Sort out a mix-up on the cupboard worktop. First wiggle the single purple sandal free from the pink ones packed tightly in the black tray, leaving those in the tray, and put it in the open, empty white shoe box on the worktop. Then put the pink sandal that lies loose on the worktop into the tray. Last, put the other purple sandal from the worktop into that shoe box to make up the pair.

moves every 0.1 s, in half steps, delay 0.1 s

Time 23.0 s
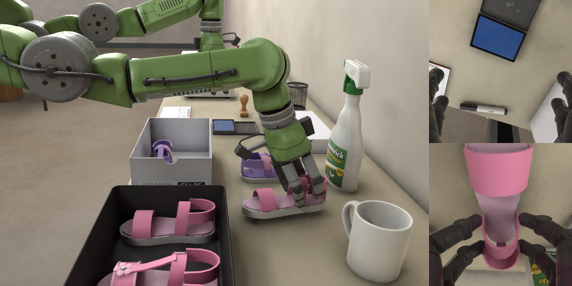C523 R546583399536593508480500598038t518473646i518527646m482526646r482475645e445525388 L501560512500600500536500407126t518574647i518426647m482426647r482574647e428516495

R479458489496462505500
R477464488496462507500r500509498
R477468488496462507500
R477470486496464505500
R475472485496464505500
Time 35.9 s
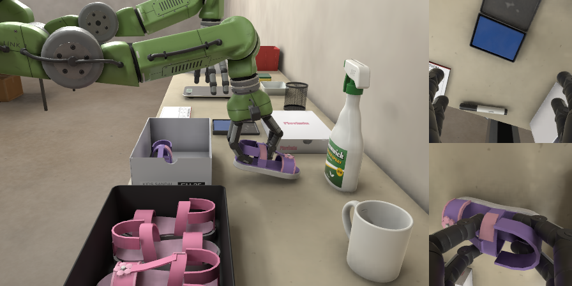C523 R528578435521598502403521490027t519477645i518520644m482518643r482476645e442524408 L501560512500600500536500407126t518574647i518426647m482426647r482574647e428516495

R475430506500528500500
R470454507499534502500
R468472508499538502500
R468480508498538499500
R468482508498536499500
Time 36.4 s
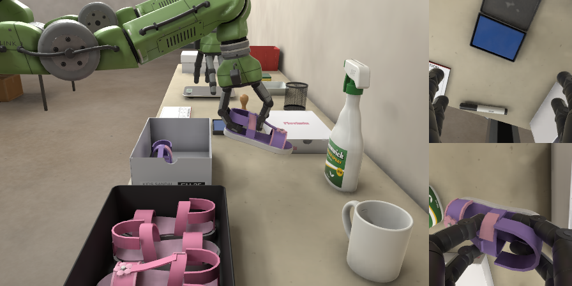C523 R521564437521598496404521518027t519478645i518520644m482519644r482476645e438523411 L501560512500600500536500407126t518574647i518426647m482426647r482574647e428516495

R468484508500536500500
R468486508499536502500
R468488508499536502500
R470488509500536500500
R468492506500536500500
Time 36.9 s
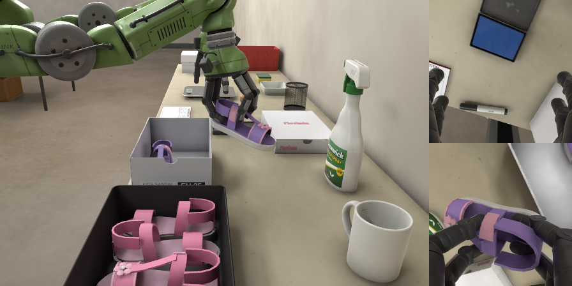C523 R514561439518598489414521546027t519478645i518520644m482519644r482476645e436523414 L501560512500600500536500407126t518574647i518426647m482426647r482574647e428515495

R468490506500536500500
R468490508500538500500
R468490508500538500500
R468490508498536499500i500496500
R470490507499536502500
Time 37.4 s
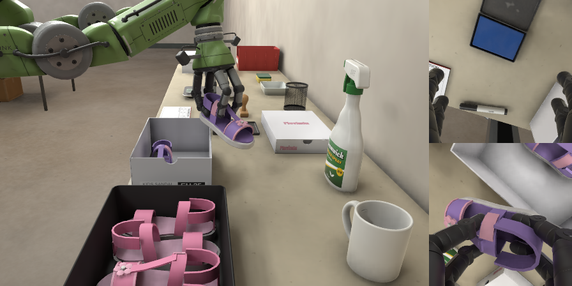C523 R506559442514598484436522573027t519478645i518520644m482519644r482476645e433523417 L501560512500600500536500407126t518574647i518426647m482426647r482574647e428515495

R470492507499536502500t500506498r500512496e496478507 Le504502501
R470490507500536500500
R468492506500536500500
R468496506500536500500
R470494507500536500500
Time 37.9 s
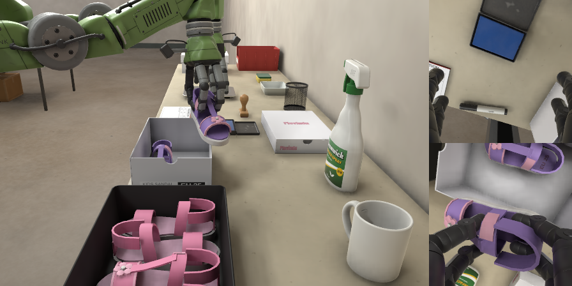C523 R498557444508598480464522591027t519478645i518520644m482519644r482476645e430519419 L501560512500600500536500407126t518574647i518426647m482426647r482574647e428516495

R470498507500534500500
R471504505500534500500m500497500
R480518502500526500500
R490528499499516502500
R494520498499508502500
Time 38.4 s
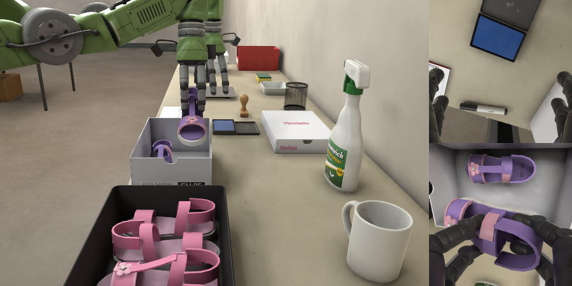C523 R492559447501598478495522597027t519478645i518521644m482519644r482477645e428519420 L501560512500600500536500407126t518574647i518426647m482426647r482574647e428516495

hold
hold
hold
hold
hold
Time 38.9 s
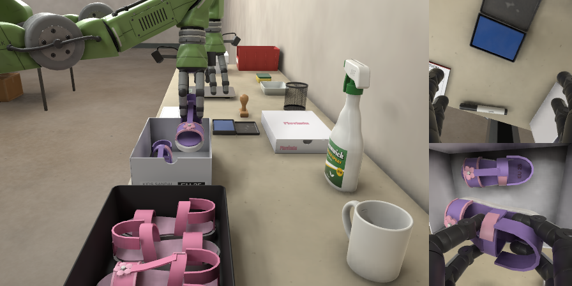C523 R491561447500597478497522597027t519478645i518521644m482519644r482477645e428520420 L501560512500600500536500407126t518574647i518426647m482426647r482574647e428516495

R497498495
hold
hold
hold
R496498494492500497500
R496500494484500497500
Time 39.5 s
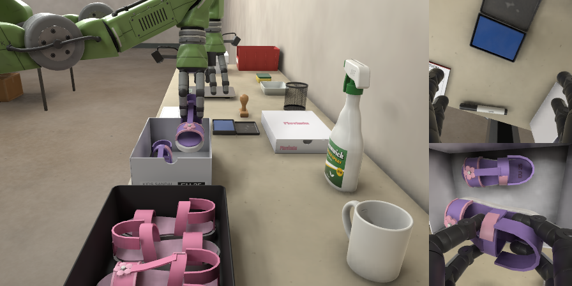C523 R492561446500597477497523597027t519478645i518521644m482519644r482477645e428520420 L501560512500600500536500407126t518574647i518426647m482426647r482574647e428516495

R496502494478498497500
R496508494473498497500
R496534494478498497500
R497560495484498497500i500497500
R497576495
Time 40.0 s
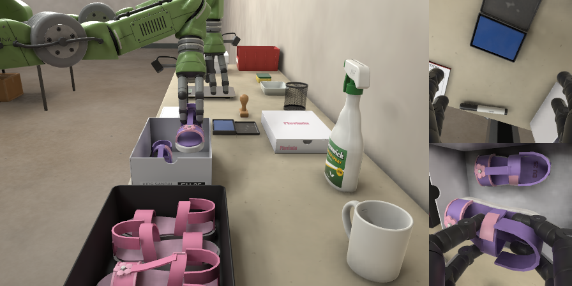C523 R491567445503591458496542591027t519478645i518521644m482519644r482477645e428519425 L501560512500600500536500407126t518574647i518426647m482426647r482574647e428516495

R497578497
R495568496
R495554496r500512495
R496542499
R496530499
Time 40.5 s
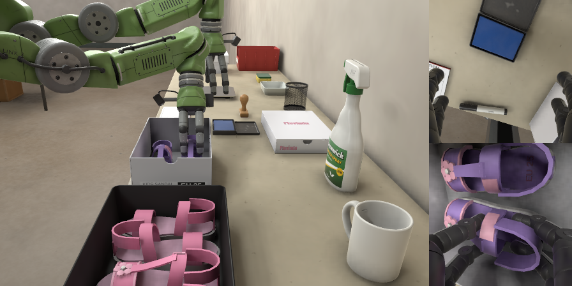C523 R491585444503590456497544590027t519478645i518521644m482519644r482477645e427532425 L501560512500600500536500407126t518574647i518426647m482426647r482574647e428516495

R497516497
Ri500498501
Rt500507497
hold
Rt500505498i500499501m500498500r500510497
R495500496t500502500i500500501m500499500r500503499
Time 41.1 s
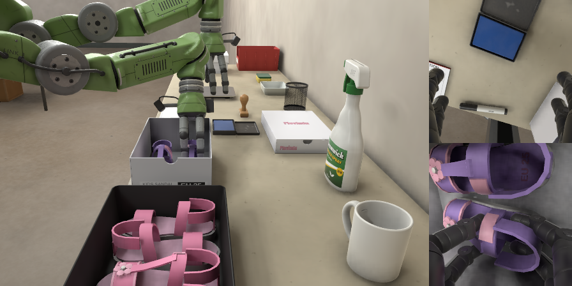C523 R492588445504590457496543590026t518478645i518519643m482519644r482476645e427533425 L501560512500600500536500407126t518574647i518426647m482426647r482574647e428516495

R495496496t500499500i500501500m500501500r500499500
R497494497t500499500i500502500r500499500
Rt500498500i500503500m500503500r500499500
Rt500498500i500503501m500503501r500498500
R495490496t500494500i500508501m500509501r500494500
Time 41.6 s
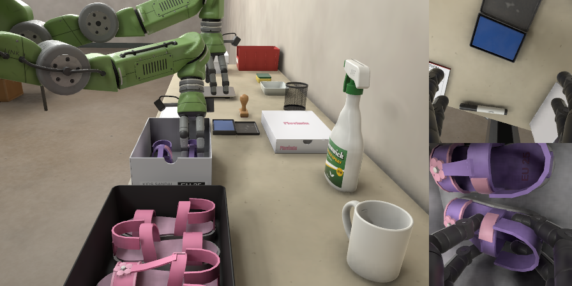C523 R492588445504590456496544590029t518475645i518521643m482520644r482474645e427533426 L501560512500600500536500407126t518574647i518426647m482426647r482574647e428516495

R495470496t500488501i500518503m500519502r500488501
R497446497t500483501i500528503m500528502r500483501
R497420497t500481501i500534501m500535500r500481501
R497402497t500484500i500536498m500535497r500483500
R496394499t500490500i500530497m500529496
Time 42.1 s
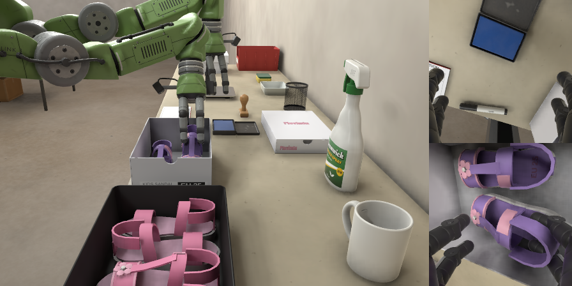C523 R492574445504590456497544590077t518454647i518547646m482548646r482455647e427529426 L501560512500600500536500407126t518574647i518426647m482426647r482574647e428516495

R496396499t500495500i500521497m500520497r500495500
R495414496i500510498m500509498
R497438497i500493502m500494502
R497468497i500484503m500484503
Ri500483503m500483504
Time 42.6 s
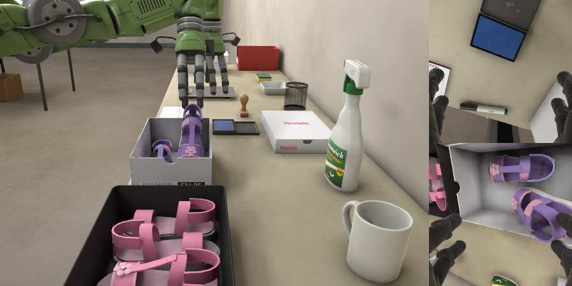C523 R492552445504590457496543590105t518447647i518568644m482568644r482447647e428510426 L501560512500600500536500407126t518574647i518426647m482426647r482574647e428516495

Ri500488502m500488502
Ri500492501m500492501
Ri500494501m500493501
hold
hold
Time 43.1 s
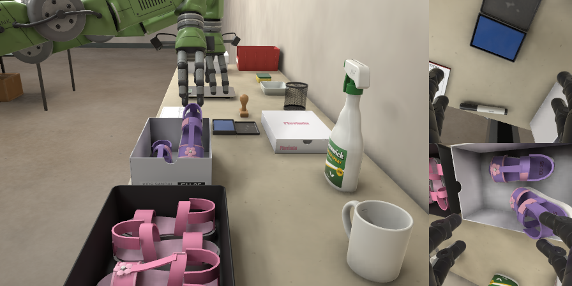C523 R492552445504590457497543590089t518447647i518552647m482552646r482447647e428508426 L501560512500600500536500407126t518574647i518426647m482426647r482574647e428516495

R496502494
hold
R497504497m500499500
R497508503502500501500i500501500e505492504 Le504502501
R496512511504500501500m500500501
R497516516506500500500m500501501
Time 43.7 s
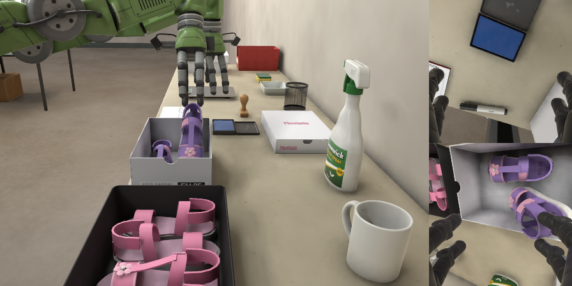C523 R492552446504591458497542591088t518447647i518551647m482551647r482447647e428507426 L501560512500600500536500407126t518574647i518426647m482426647r482574647e428516495

R499518516511500499500
R498518512515500499500
R497514508521500501500e501522484 Le504502501
R497506503527500501500m500500499e500518475
R497498501532500500500i500501500m500501499
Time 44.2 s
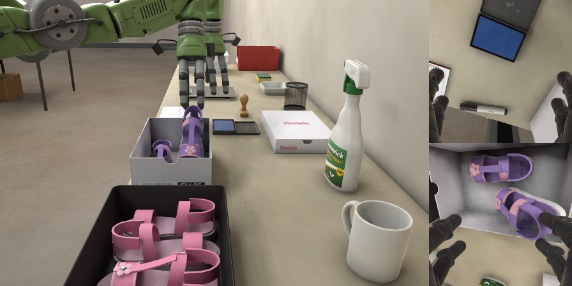C523 R492557451503595469496531595089t518447647i518552647m482552648r482447647e428512425 L501560512500600500536500407126t518574647i518426647m482426647r482574647e428516495

R496492499532500500500
R497490497525500500500
hold
hold
R498498499
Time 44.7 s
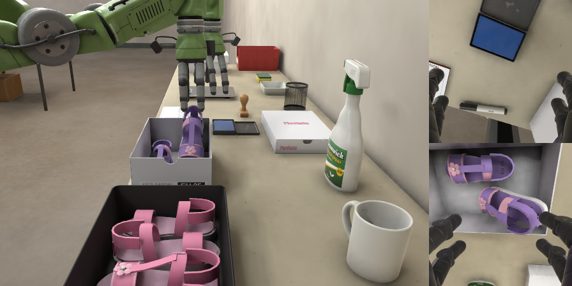C523 R492556452503600492497508600090t518447647i518553647m482553647r482447647e427518418 L501560511500600500536500407126t518574647i518426647m482426647r482574647e428516495

hold
R497500497504500501500t500505500i500496500m500495500r500505500
R497504495510500501500
R497506495518502502500i500496500m500495500r500505500
R499508496526502504500t500502500i500496500m500495500r500505500
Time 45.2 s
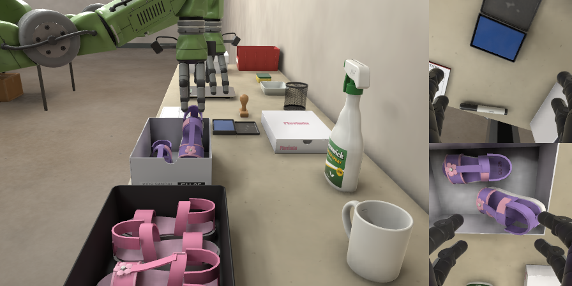C523 R492557452502600495496505600084t518451647i518551647m482550647r482450647e427519417 L501560512500600500536500407126t518574647i518426647m482426647r482574647e428516495

R500512494532502505500i500496500
R500514494534502505500t500502500i500496500
R499514496534502505500t500499500i500499500m500499500r500501500
R499512497534502505500t500503500i500494500m500493500r500507500
R497514497534502505500t500499500i500499500m500499500r500501500
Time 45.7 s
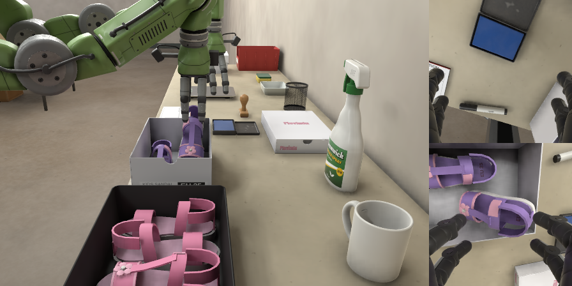C523 R493560452498597523499477597077t518453647i518546647m482545647r482455647e429530409 L501560512500600500536500407126t518574647i518426647m482426647r482574647e428516495

R499518497534504505500t500502500i500497500m500498500r500502500
R498520499530502504500i500502500m500503500r500497500
R496522505524502504500
R497524509518502504500
R497526509512500502500
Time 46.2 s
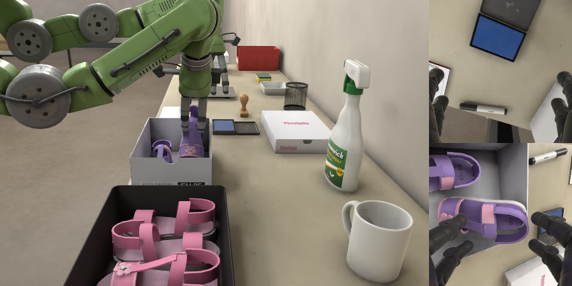C523 R493565454495587549503451587074t518455647i518544647m482544647r482456647e428541401 L501560512500600500536500407126t518574647i518426647m482426647r482574647e428516495

R495520509508500501500
R496510505
R498502499503500499500
hold
R497498497
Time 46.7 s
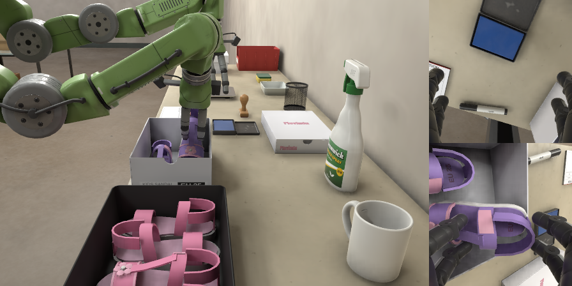C523 R492569456494583555503445583074t518455647i518545647m482545647r482456647e427544400 L501560512500600500536500407126t518574647i518426647m482426647r482574647e428516495

Rt500504500i500496500m500495500r500504500
R497496497502500501500t500510500i500490500m500490500r500510500
R496494494504500499500t500512500i500488500m500488500r500512500e503510497
Rt500512500i500488500m500488500r500512500e503510497 Le502494501
Rt500502499i500496499m500496499r500504499
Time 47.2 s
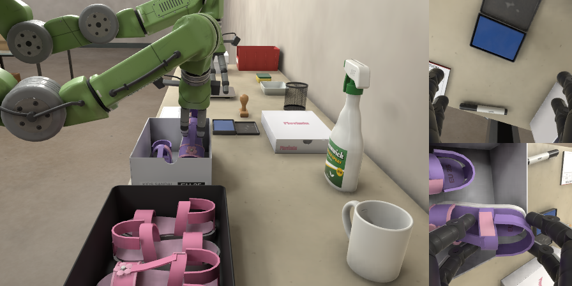C523 R492569455494582557503443582055t518465647i518536647m482536647r482465647e427546399 L501560512500600500536500407126t518574647i518426647m482426647r482574647e428517495

Rt500503499i500492498m500492498r500507498
Rt500508498i500487497m500486497r500514497
Rt500510498i500486497m500486497r500516497
R498498499r500515497
hold
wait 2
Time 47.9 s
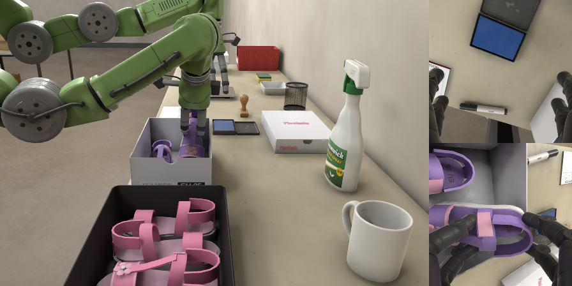C523 R492569455494582557503443582050t518467646i518532646m482532646r482467646e427546399 L501560512500600500536500407126t518574647i518426647m482426647r482574647e428516495

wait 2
R497496495
R498494489496500501500
R497494484490500499500
R496502486480500497500
R498510489472498497500
R497516491467498497500
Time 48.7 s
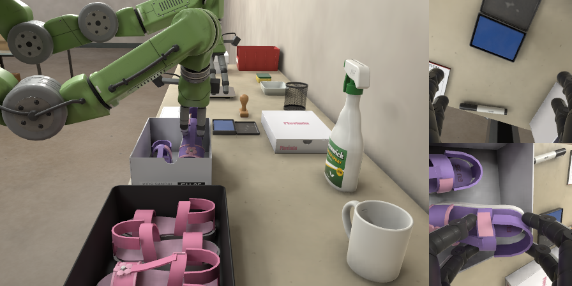C523 R492569453495586550503450587050t518467646i518532646m482532646r482467646e427545400 L501560511500600500536500407126t518574647i518426647m482426647r482574647e428516495

R496520488465498497500
R496524486465498497500
R496526486465498497500
R495528484465498497500
R494528485470498496500
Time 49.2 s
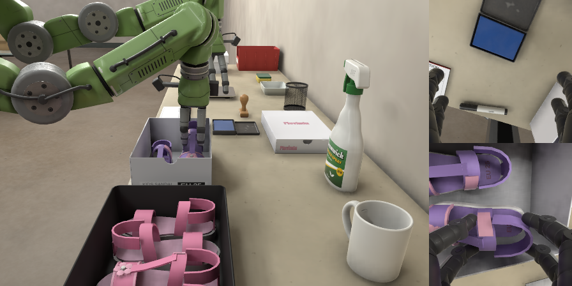C523 R492576449497598520500480598050t518467646i518532646m482532646r482467646e427540407 L501560512500600500536500407126t518574647i518426647m482426647r482574647e428516495

R497528491476498496500
R497526495480498497500
R497522497485500499500
R497516497490500499500
R497508497
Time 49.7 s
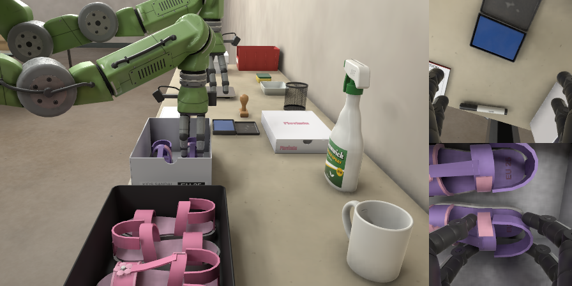C523 R492583447499600499498501600050t518467646i518532646m482532646r482467646e426539412 L501560512500600500536500407126t518574647i518426647m482426647r482574647e428516495

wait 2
Rt500505499i500493499m500492499r500509499
Rt500501500i500499500m500499500r500502500
R497496497t500499500i500501500m500501500r500499500
Rt500499500i500501500m500501500r500499500
Rt500498500i500502500m500502500r500498500
Rt500497500i500502500m500502500r500498500
R498494499t500493500i500508500m500509500r500493500
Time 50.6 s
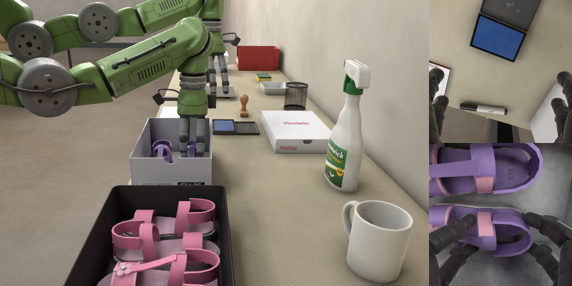C523 R492585446499600496498504600054t518465646i518535646m482535646r482465646e426539413 L501560512500600500536500407126t518574647i518426647m482426647r482574647e428516495

R498490499t500488500i500515500m500515500r500487500
R497470497t500485500i500517500m500517500r500484500
R497446497i500512500
R497420497i500505500m500506500
R497402497
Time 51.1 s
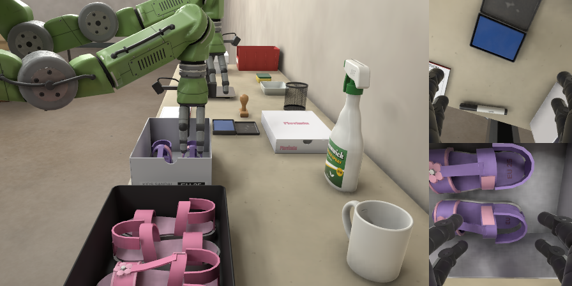C523 R492576446499600496498504600088t518448646i518552647m482552646r482449647e426536413 L501560512500600500536500407126t518574647i518426647m482426647r482574647e428516495

R498394499
R496396499
R497416497
R497442497
R497468497
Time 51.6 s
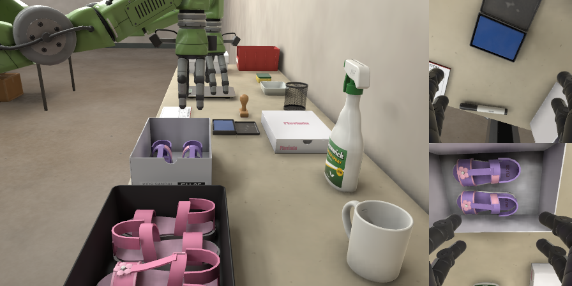C523 R492551446499600496498504600089t518447646i518553647m482553646r482448646e428516414 L501560512500600500536500407126t518574647i518426647m482426647r482574647e428516495

hold
hold
hold
hold
hold
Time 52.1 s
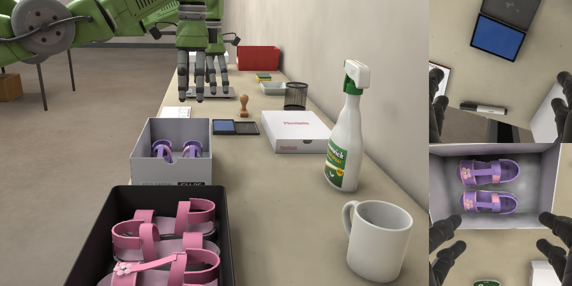C523 R492549446499600496498504600089t518447646i518553647m482553646r482448646e428512414 L501560512500600500536500407126t518574647i518426647m482426647r482574647e428516495

hold
hold
hold
hold
hold
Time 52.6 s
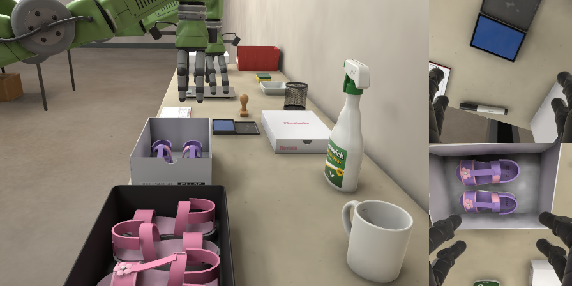C523 R492549446499600496498504600089t518447646i518553647m482553646r482448646e428512414 L501560512500600500536500407126t518574647i518426647m482426647r482574647e428516495

done
